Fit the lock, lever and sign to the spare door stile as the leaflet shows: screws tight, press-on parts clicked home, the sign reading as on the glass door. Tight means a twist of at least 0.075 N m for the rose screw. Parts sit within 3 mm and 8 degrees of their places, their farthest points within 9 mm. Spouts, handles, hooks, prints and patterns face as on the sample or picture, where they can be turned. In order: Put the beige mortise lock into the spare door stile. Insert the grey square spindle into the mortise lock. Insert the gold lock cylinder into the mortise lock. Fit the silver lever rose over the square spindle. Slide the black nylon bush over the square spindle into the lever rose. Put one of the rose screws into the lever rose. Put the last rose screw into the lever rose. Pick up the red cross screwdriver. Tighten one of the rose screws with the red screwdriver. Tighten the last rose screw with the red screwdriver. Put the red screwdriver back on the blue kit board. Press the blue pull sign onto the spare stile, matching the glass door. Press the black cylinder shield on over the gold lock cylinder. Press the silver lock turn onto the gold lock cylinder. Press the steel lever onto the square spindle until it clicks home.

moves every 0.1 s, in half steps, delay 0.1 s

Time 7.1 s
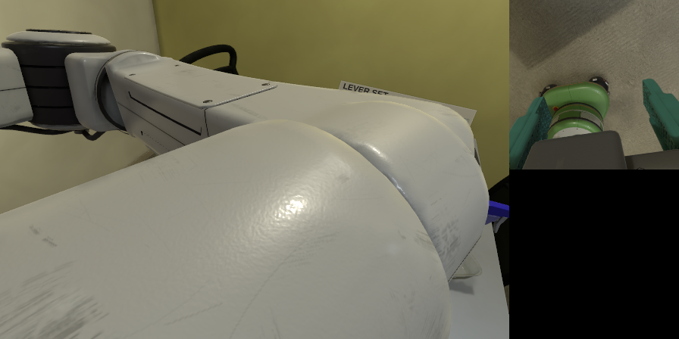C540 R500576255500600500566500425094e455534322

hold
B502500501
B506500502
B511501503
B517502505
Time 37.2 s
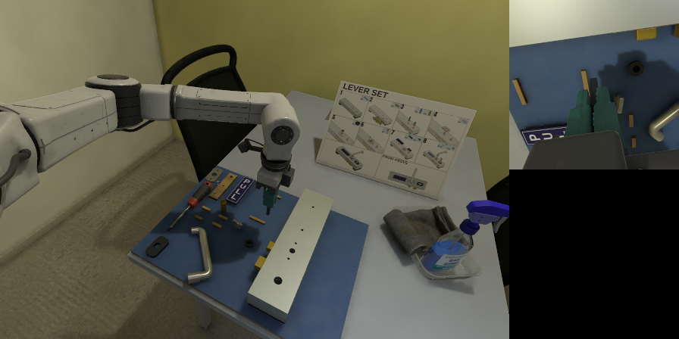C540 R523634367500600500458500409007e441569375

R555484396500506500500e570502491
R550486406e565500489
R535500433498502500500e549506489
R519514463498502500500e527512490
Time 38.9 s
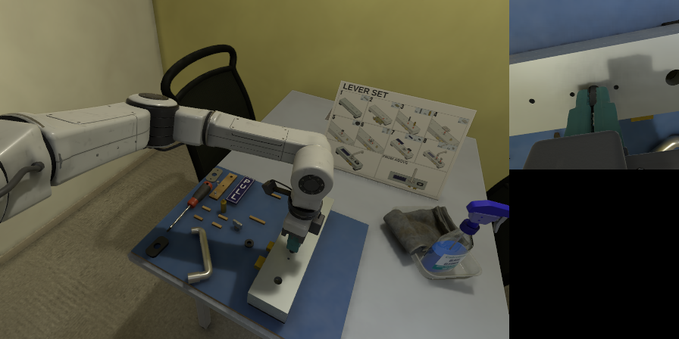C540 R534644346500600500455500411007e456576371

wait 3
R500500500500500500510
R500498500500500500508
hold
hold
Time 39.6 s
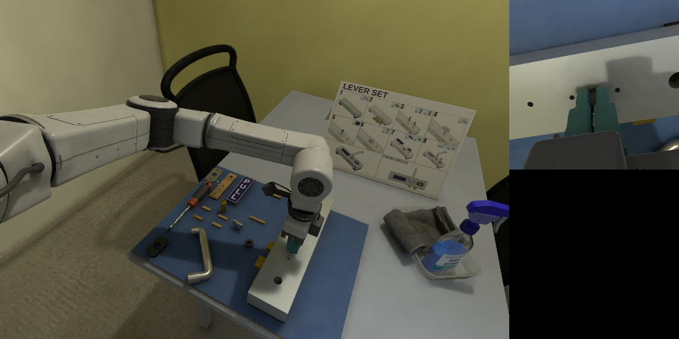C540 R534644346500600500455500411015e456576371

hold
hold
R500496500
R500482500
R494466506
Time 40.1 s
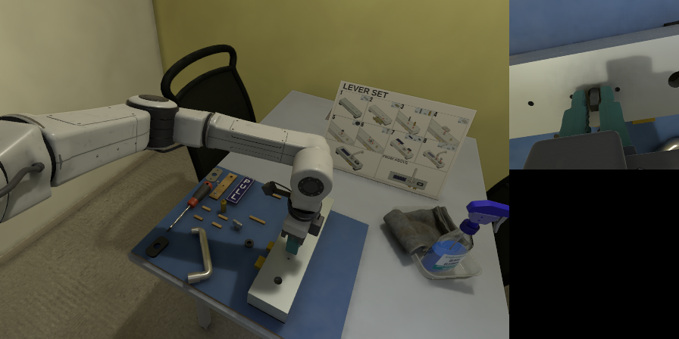C540 R534642346500600500455500411015e456575371

R472464528500498500500e467476516
R447474550500496500515e437478520
R428494567500494500500e417490516
R421512576500494500500e408500508
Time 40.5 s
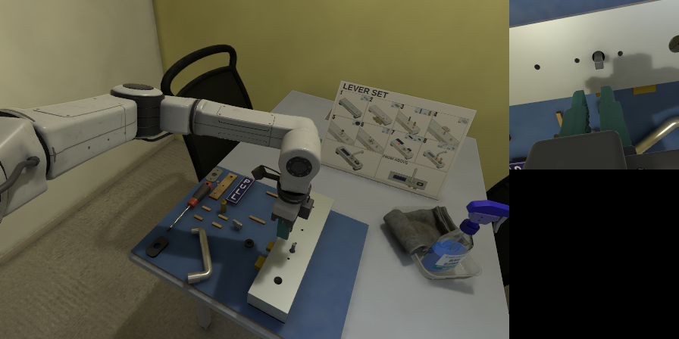C540 R525637355500600500457500410016e444572374

R417520580500494500500e408502502
R417520578500494500500e412502498
R417520578500494500500e418498496
R419520578500494500500e423500491
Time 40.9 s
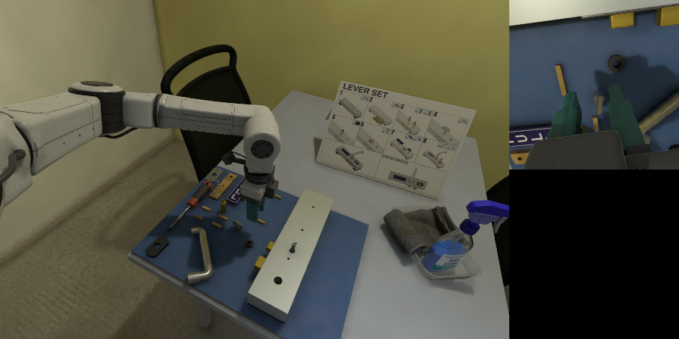C540 R507642372501600500461500408030e425572374

R421520576500494502500
R430518567500494502500
R447512552502496500500
R464508535
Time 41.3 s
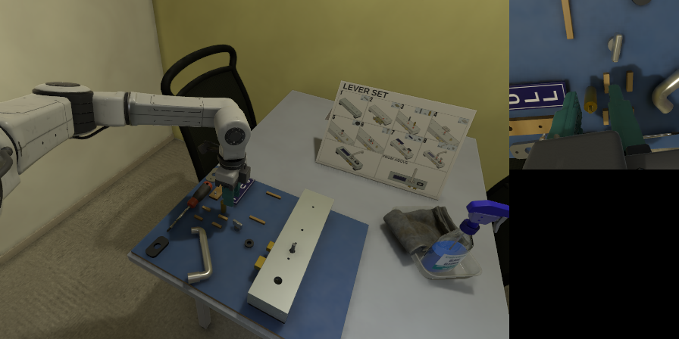C540 R493646387500600500465500406030e412572372

R481504517
hold
hold
hold
hold
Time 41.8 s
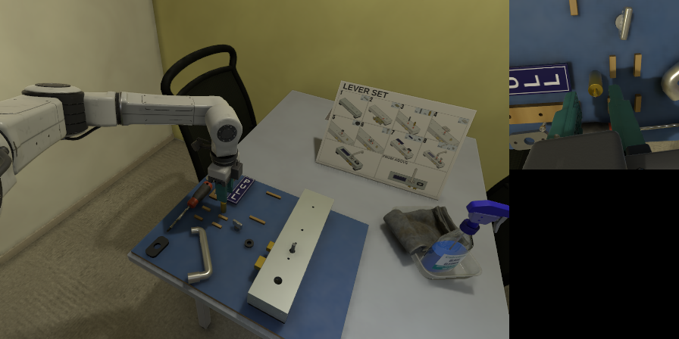C540 R490646389500600500465500406030e411573371

R498512500
R494526500
R494530500
R496526500
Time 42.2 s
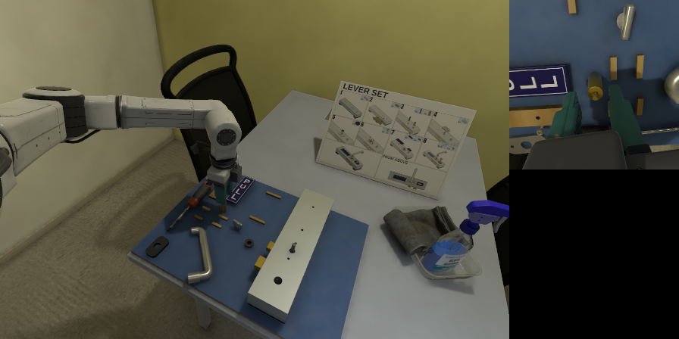C540 R489651389500600500465500406030e410575371

R498524500
R498522500500500500470e504506500
R500514500
hold
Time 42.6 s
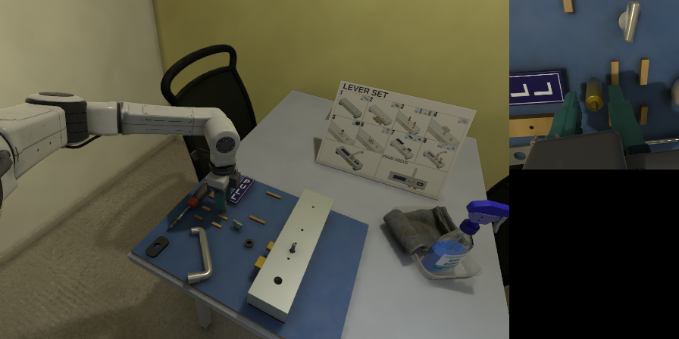C540 R489655389500600500465500406030e411577370

hold
hold
hold
hold
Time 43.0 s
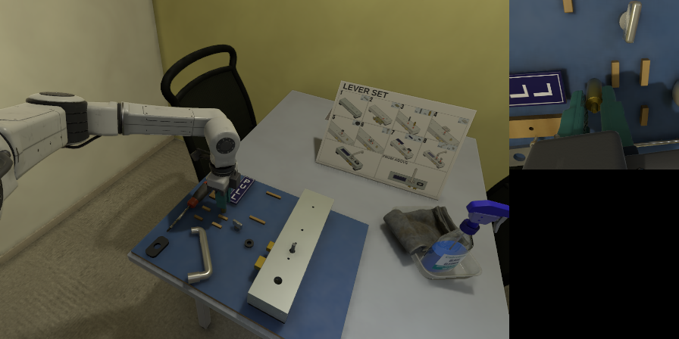C540 R489655389500600500465500406016e411577370

hold
R500496498
R500478498
R504458494
R514442475
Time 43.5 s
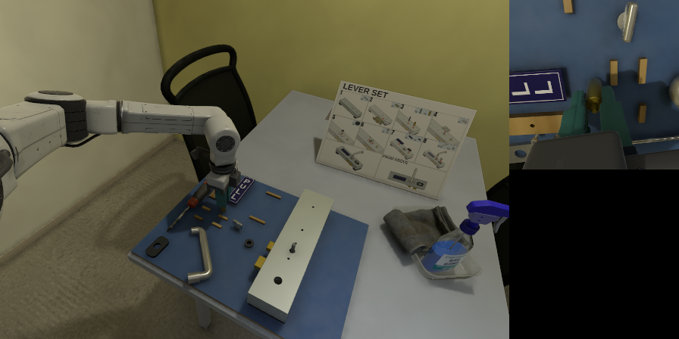C540 R489651389500600500465500406016e410575371

R529438452500502500500
R545452425500504500500e529480514
R554470406500506500500e545492513
R559480398498506500500e557504510
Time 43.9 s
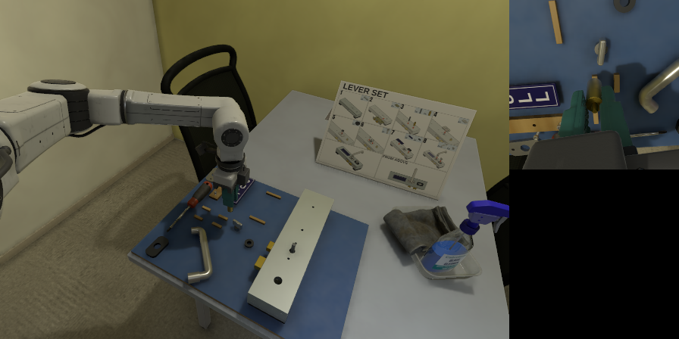C540 R498641374500600501463501407016e416571373

R559482398498506500500e565510508
R559482398500506500500e573508507
R559482396500506500500e581506504
R559482396500506500500e586508500
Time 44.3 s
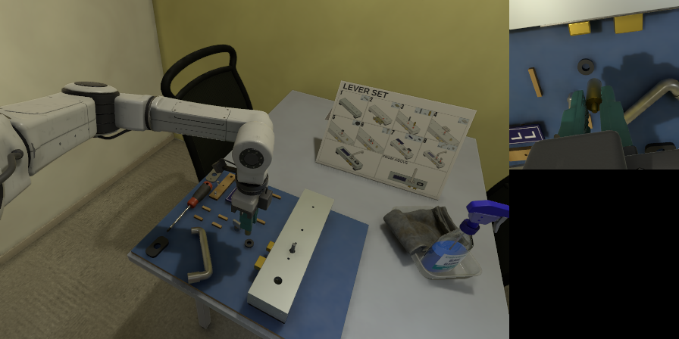C540 R512637349500600500458500409016e431573375

R559482398498506500500e592508496
R555484404498504500500e592508490
R550488412500504500500e585508486
R534500438e561510486
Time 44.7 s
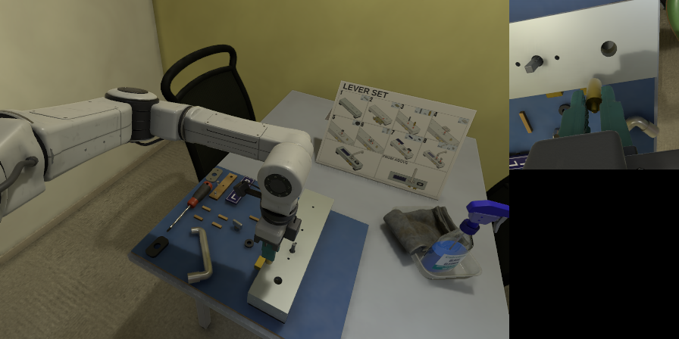C540 R522634331500600500455500411016e450574372

R520512465e531512490
R509512487e510508495
hold
R500500500500502500500
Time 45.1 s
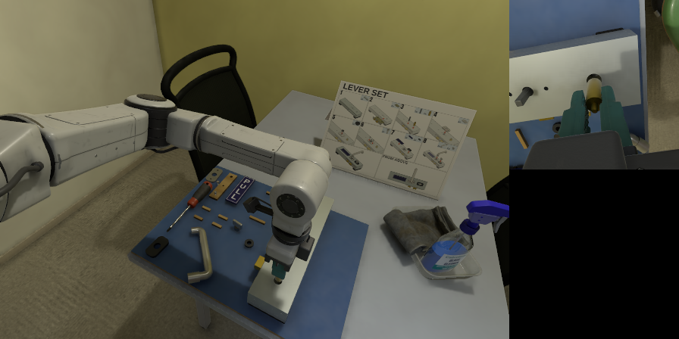C540 R524636326500600500455500411016e455576371

hold
hold
R498508500
R498516500
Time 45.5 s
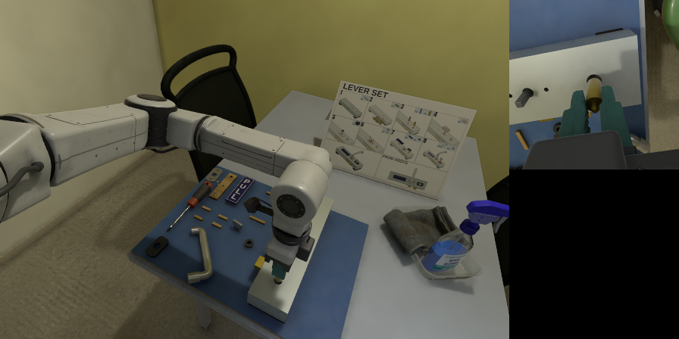C540 R524637326500600500454500411016e455576371

R500520500
R500522500
R500524500
R500526500
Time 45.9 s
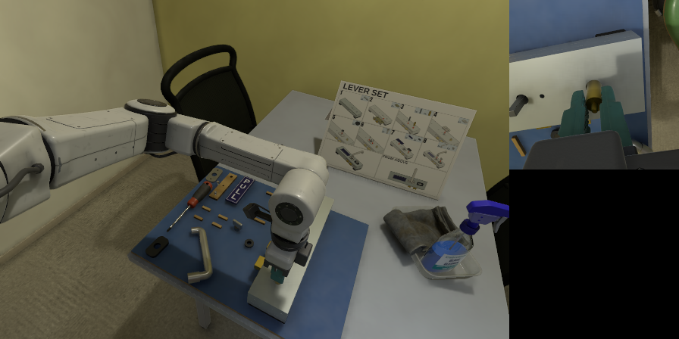C540 R524642326500600500454500411016e454579370

R500526500
R500524500
R500512500
hold
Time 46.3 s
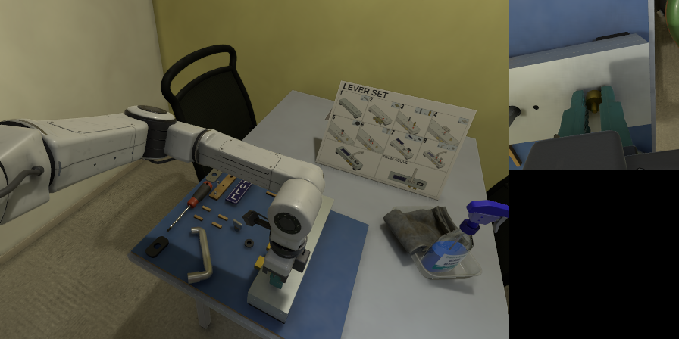C540 R524646327500600500454500411016e454581369

hold
hold
R500500500500500500510
R500498500500500500508
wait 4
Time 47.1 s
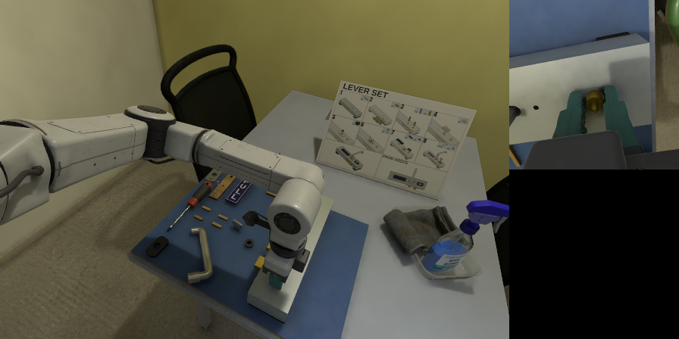C540 R524646327500600500454500411024e454581369

R500496500
R500480500
R498460504500498500500
R488448527500486500500e481470517
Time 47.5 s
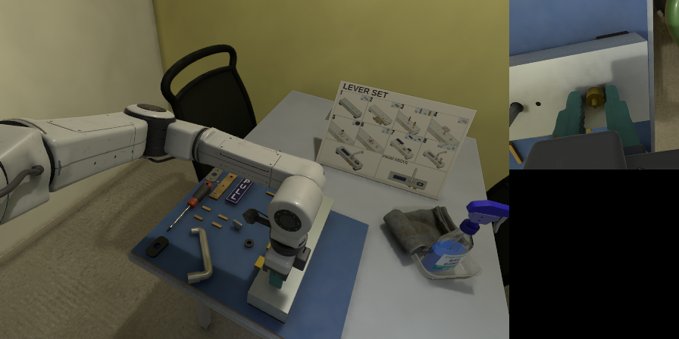C540 R524641327500600500456500410024e454579370

R476450556500474500525
R462476583500462500500
R453504600500454500500
R451520608500450500500e412506502
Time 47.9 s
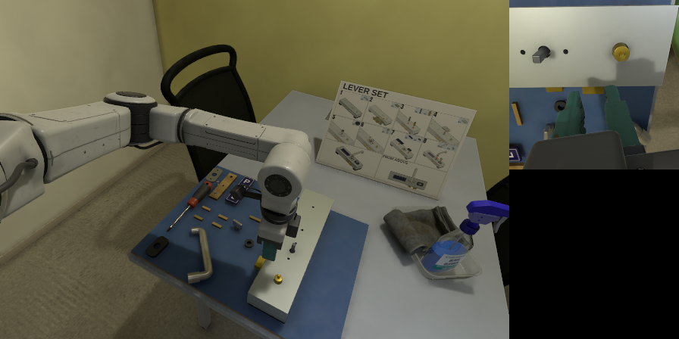C540 R517637343500600500479500402027e440577373

R451522608500450500500e422504497
R450522610500450500500e429504495
R450522610500450500500
R451522608500450500500
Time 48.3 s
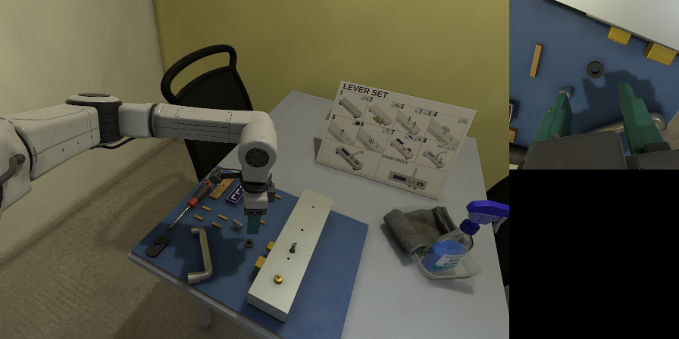C540 R505642369500600500521500402049e424578372

R451522608500450500500
R451522608500450500500e465502492
R451520608502452500500
R449520608502452500500
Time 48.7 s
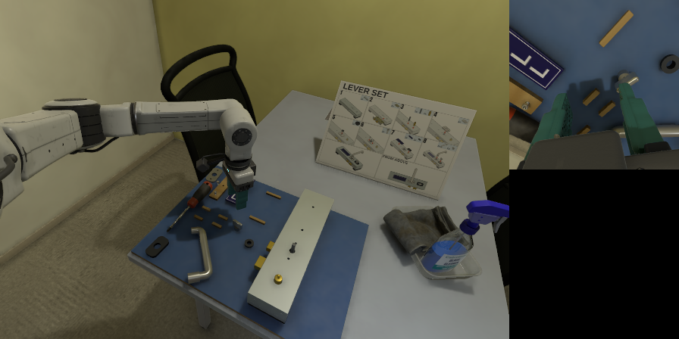C540 R496646390500600500551500414049e416579370

R451522608500450500500
R451522608500450500500e502500502
R451522606502450500500e510496505
R453518602502452500500e519496507
